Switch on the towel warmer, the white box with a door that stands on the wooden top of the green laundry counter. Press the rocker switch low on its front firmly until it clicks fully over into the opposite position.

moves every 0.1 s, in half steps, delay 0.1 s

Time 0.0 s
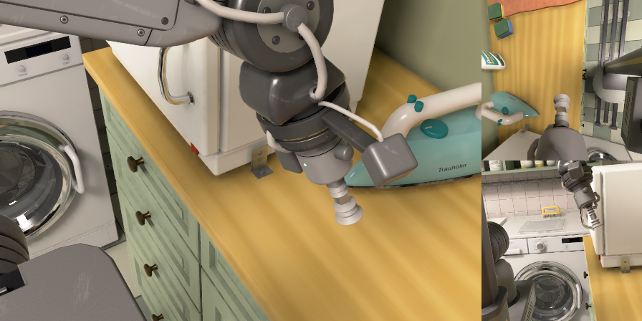C543 R528586326543589489433523429040e426523304

hold
R490498513502500498500
R476494531503500496500
R458492552503498494500
R444490570505498491500
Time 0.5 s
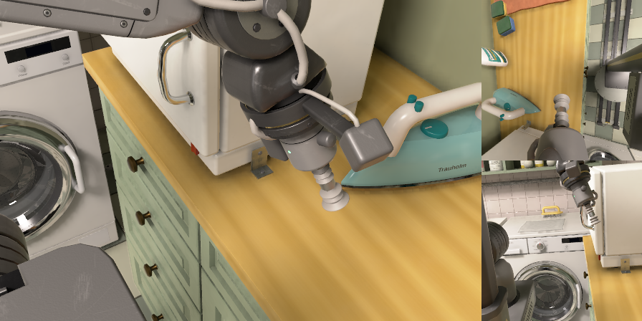C543 R523585332546588490435527429040e422524302

R433492577507498489500e454518484
R429496578507496489500e454520486
R429500576507496489500e460518485
R427506574509498489500e466516486
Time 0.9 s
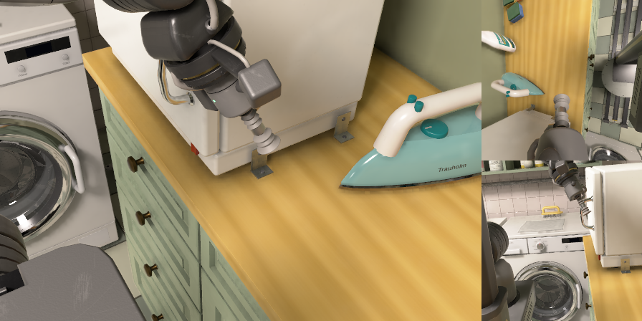C543 R510584347553585495438535429040e414527300

R424510572509498489500e470514490
R424514572507498489500e477514495
R426522570507498489500e482512500
R428528570507496489500e485508506
